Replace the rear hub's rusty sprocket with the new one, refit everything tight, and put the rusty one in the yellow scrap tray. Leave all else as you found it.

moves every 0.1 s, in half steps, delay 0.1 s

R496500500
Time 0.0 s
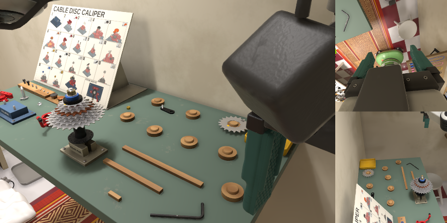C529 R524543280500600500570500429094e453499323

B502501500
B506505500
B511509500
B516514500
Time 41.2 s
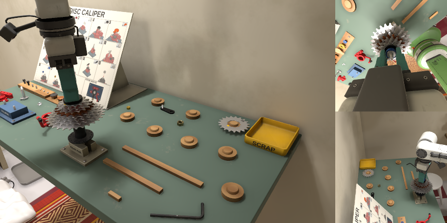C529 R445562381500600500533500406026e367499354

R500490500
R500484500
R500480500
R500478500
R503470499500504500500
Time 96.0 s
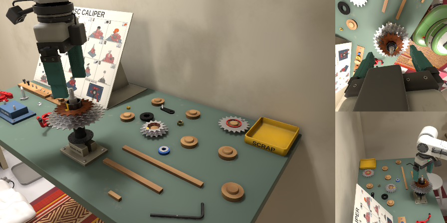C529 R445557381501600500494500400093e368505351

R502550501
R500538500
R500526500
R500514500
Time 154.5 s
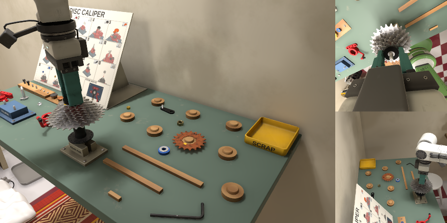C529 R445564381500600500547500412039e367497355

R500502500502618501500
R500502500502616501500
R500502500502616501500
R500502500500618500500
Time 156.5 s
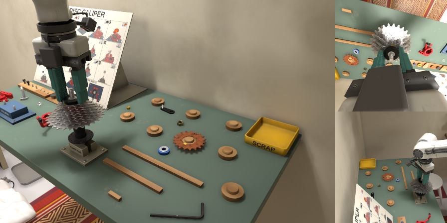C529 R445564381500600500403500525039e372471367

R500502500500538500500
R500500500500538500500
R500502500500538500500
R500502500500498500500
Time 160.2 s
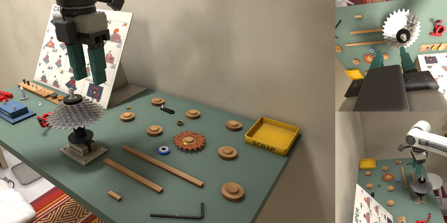C529 R457553381500600500415500553045e375493366

R597548497500510500500
R594558498500510500500
R586568497500510500500
R577576497501510498500
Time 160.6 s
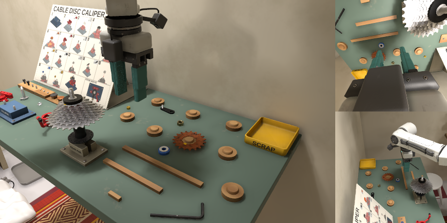C529 R479563381499600500420500559045e395500377

R564582498501510498500
R553584498501510498500
R533574499501510498500
R518560499500510500500
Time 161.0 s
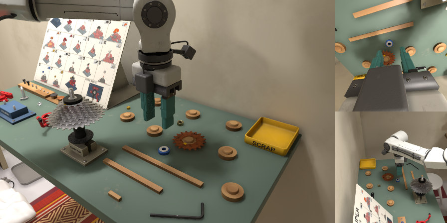C529 R492580380500600500424500565045e409509380

R506544500500508500500
R504530502503506499500
R500516500
R500506500500502500500
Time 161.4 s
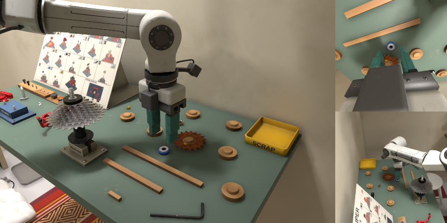C529 R493588380500600500428500569045e412513379

hold
R500500500
hold
R500506500
R500516500
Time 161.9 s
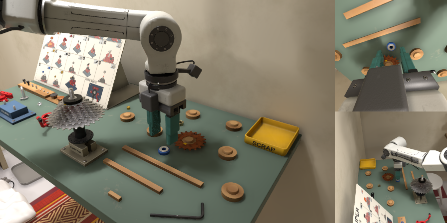C529 R493588380500600500428500569045e413513379

R501528498
R498536499
R498538499
R500536500
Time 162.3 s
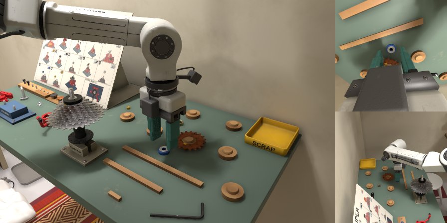C529 R493593380500600500428500569045e413515378

R501526498501500498500
hold
R500504500
R500502500
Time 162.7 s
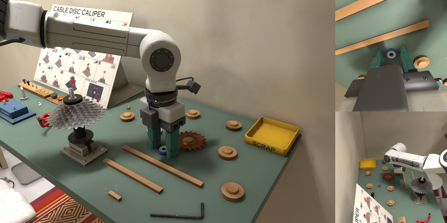C529 R493598380500600500428500569045e413517376

R500502500500500500460
R500502500500500500460
R500502500500500500460
hold
R501502498500500500461
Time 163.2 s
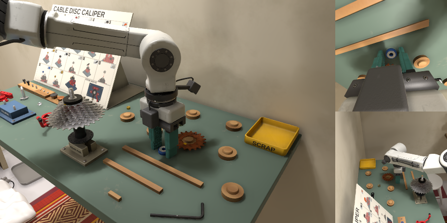C529 R493598380500600500428500569039e413517376

hold
R500502500
hold
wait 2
R500488500
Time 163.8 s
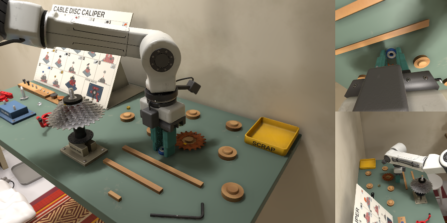C529 R493598380500600500428500569026e414517376

R498472499500496500500
R496452500500478500500
R489436500500454500500
R478422502500424500500
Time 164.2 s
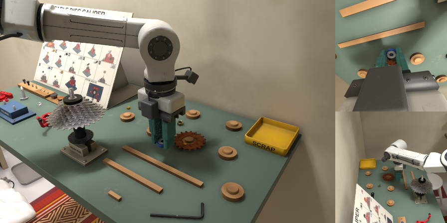C529 R493591380501600500421500561026e412516377

R463416500499400502500
R450418501497390501500
R439424501499388502500
R430432501500386500500e438502466
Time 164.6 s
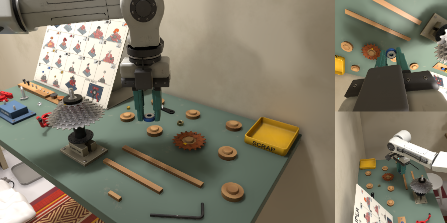C529 R486575380501600500400501506026e403516373

R424438501500386500500e432474476
R417444502499388502500e426458480
R412450502497388501500e424452475
R412458502498388499500e421450467
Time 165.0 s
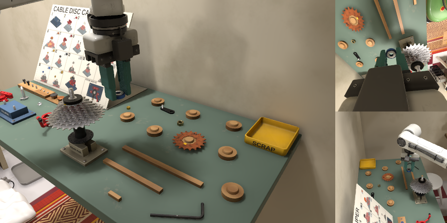C529 R470561381500600501427501431026e389512367

R412466502500388500500e424456458
R420478499499386502500e434466455
R433490500497390501500e451490451
R452504502498410499500e468502458
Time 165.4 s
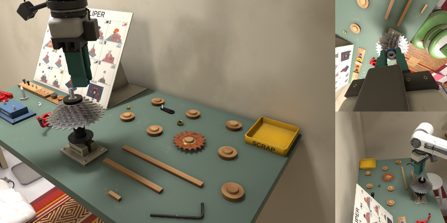C529 R451554381500600500510500400026e373504359

R471512501500434500500e477490477
R485514500499464502500e487484495
R496510500e495490502
R500508500
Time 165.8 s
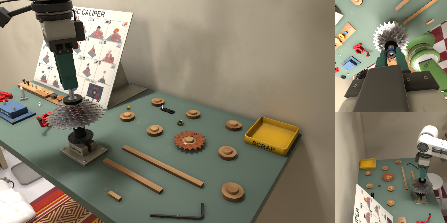C529 R445555381500600500548500412026e368503353

hold
R500502500
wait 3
R500506500
R500510500
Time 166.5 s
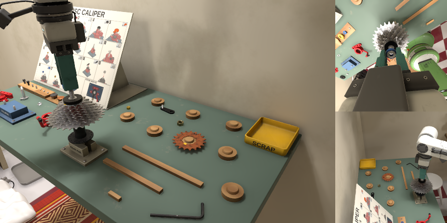C529 R445556381500600499548500412026e368503353

R500512500
R500514500
R501514498
R501514498
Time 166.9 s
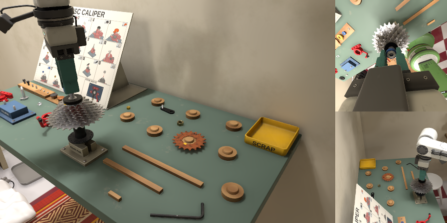C529 R445558381500600499548500412026e368504353

R500514500503500499500
R500514500
R500514500500500500500
R500512500
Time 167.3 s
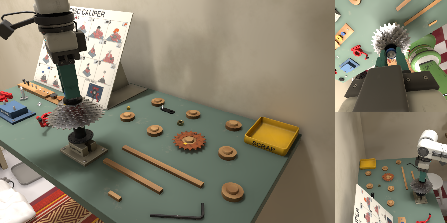C529 R445560381500600501548500412026e368505351

R500510500
R500508500
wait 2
R500510500
R500514500
R500516500
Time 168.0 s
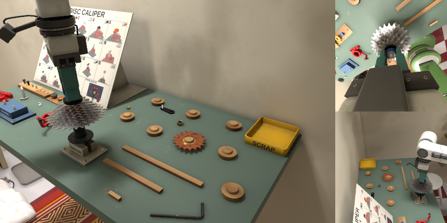C529 R445562381500600500548500412026e368506351

R500520500
R500522500
R500526500
hold
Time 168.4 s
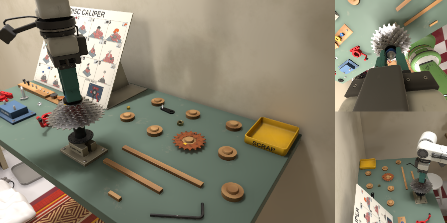C529 R445562381500600500548500412027e368506351

hold
R498514499
R498506499
R498502499
R500498500
hold
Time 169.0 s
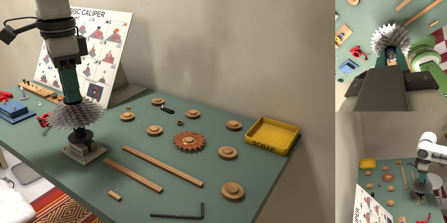C529 R445562381500600500548500412026e368506351

hold
R500500500500500500516
hold
R498502499
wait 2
R500502500
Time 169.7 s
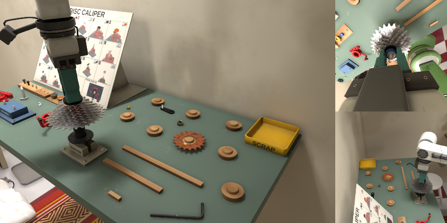C529 R445562381500600500548500412028e368506351

hold
hold
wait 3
R500474500
R504450502500498500493
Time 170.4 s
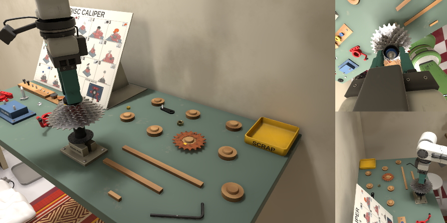C529 R445562381500600500548500412042e368506351

R517454507500494500500
R535476515500488500500
R558496528500480500500
R577508539500474500500
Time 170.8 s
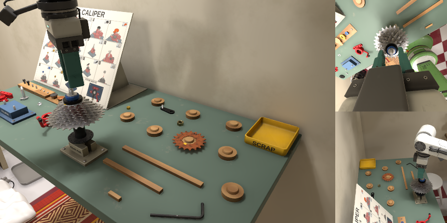C529 R449554383500600500552500414035e371503356

R589520546500470500500e583516567
R593526547500470500500
R594532546500470500500
R594538546502470501500
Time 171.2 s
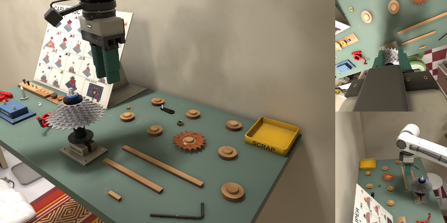C529 R466557392500600500568500427035e387507369

R592542545503470499500
R589548546501470498500e585516531
R586554544501470498500
R582562543502468501500
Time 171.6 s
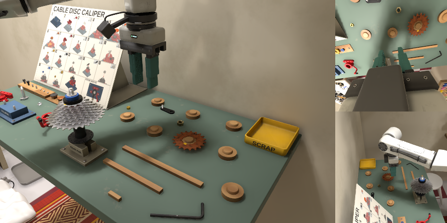C529 R485565401500600499582500443035e406512377

R573568537503468499500
R560572532503470499500
R541568521501470498500
R524558514501472498500
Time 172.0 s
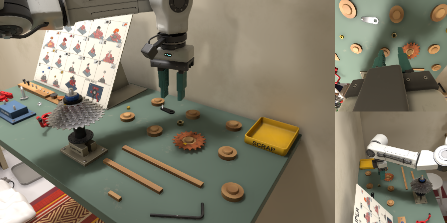C529 R501578409500600500593500463035e424517379

R511544509503476499500
R505530504502482501500
R502516501e502500501
hold
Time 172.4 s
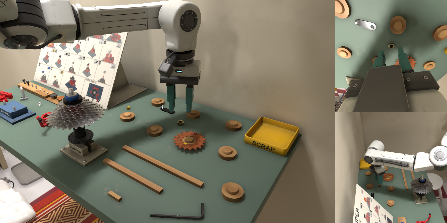C529 R504587411500600500598500479035e429521377

hold
hold
R499512502500498500500
R499524502
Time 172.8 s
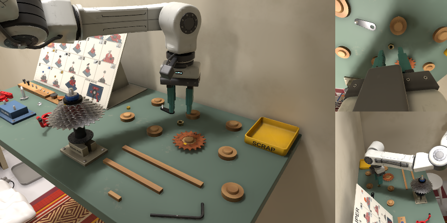C529 R504588411500600500598500480035e429520378

R500534500
R501538498
R499538497
R500532500
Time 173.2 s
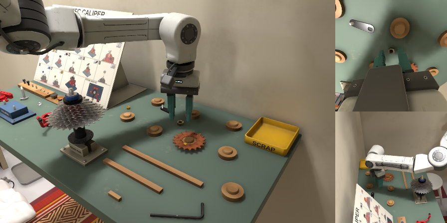C529 R504594411500600500598500481035e430523376

R500520500
R500508500
hold
R500502500501500498465
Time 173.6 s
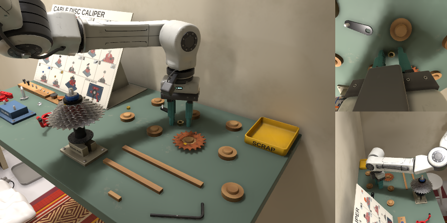C529 R504598411500600500598500481035e431524375

R500502500
R498502499500500500500
hold
hold
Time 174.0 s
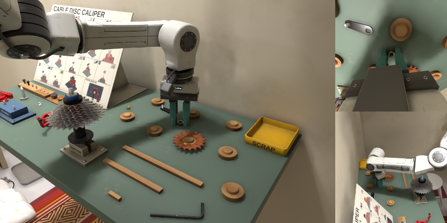C529 R504598411500600500598500481017e431524375

hold
hold
hold
R502488501
R500472500500498500500
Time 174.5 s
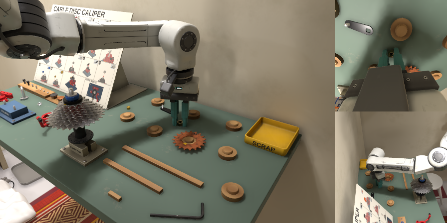C529 R504598411500600500598500481016e431524375

R494450498500488500500e483480510
R486434492500474500500e472480510
R471422486500460500500e457486504
R457418478498448499500e446496495
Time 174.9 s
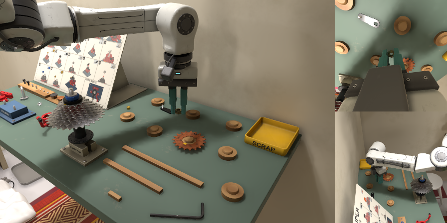C529 R503588410500600501599500490016e427521376

R443422470498440499500e439502485
R432430465497438501500
R425438462499440502500e429498479
R421444461499440502500e418474488
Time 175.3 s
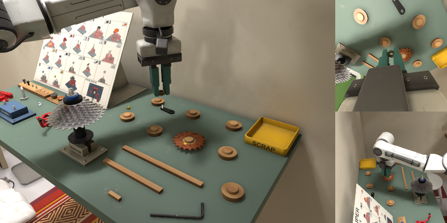C529 R490570404501600500594499535016e415522373

R418450457497440501500e410454493
R414456456497440501500e404444490
R413462455498440499500e403438483
R411466454498440499500e406442472
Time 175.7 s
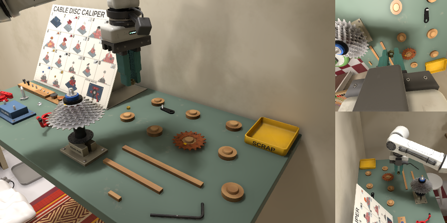C529 R473560395500600501571499571016e397515371

R409472453497438501500e408446462
R411478454497438501500e416468448
R419486460498440499500e431494437
R432496465498442499500e447512435
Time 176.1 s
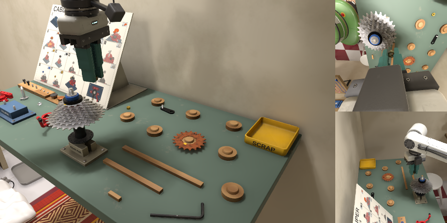C529 R454554386500600500534499594016e378505363

R452506476499452502500
R469514485499464502500
R486514492500482500500
R494512498500494500500
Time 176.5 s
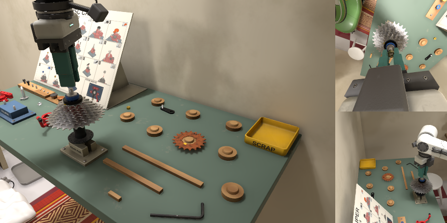C529 R445555382500600500503500600016e370508351

hold
hold
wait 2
R500506500
R501512498
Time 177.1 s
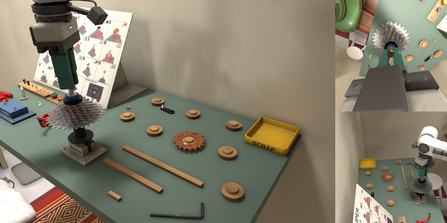C529 R445556381500600500502500600016e369509350

R501514498
R500514500
R499512502
R500510500
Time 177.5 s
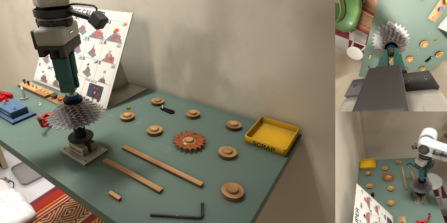C529 R445557381500600500502500600016e370510350

hold
R500506500
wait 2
R500504500500548500500e493472512
R500504500500596500500
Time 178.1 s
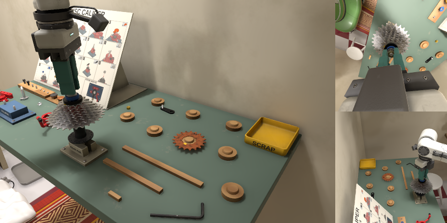C529 R445559381500600500502500600016e370511349

R500504500500620500500
R501504498500622500500e490444524
R501504498500622500500
R501504498500622500500
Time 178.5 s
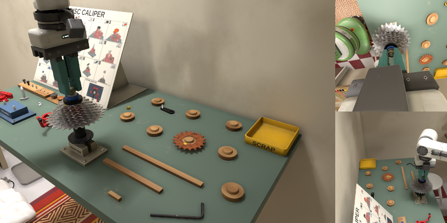C529 R445559381500600500570500571016e367501354

R501504498500622500500e497446523
R501504498500622500500
R501504498500622500500
R501504498500622500500
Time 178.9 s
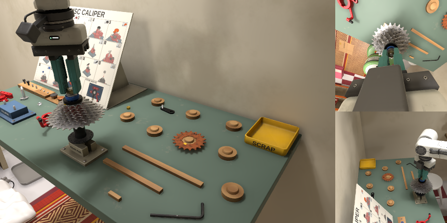C529 R445559382500600500600500492016e367490358

R499504497500622500500e503452519
R499504497500620500500
R498504499500620500500
R498504499500622500500e507460514
